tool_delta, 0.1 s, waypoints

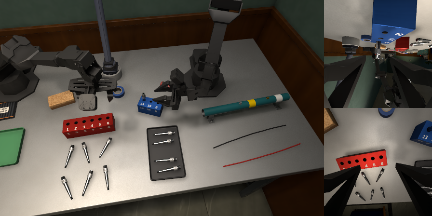R -227 594 439, -5 100 4, 100 5 8, 66. L -22 662 521, -93 35 15, -15 0 -99, 45. Camera 766, 1 82 57, 100 -1 0

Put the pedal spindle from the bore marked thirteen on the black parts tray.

R500500500499499500500 L501500511499501500501
